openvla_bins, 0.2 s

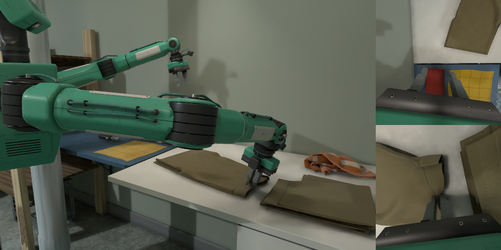R 220 204 868, -20 90 38, 68 41 -61, 10. L -27 -211 1320, 23 97 11, -68 24 -69, 50. Base. Camera 383, 0 -98 -19

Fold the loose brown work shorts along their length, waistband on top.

128 129 128 129 128 130 15 128 128 128 128 128 128 116 128 128 128
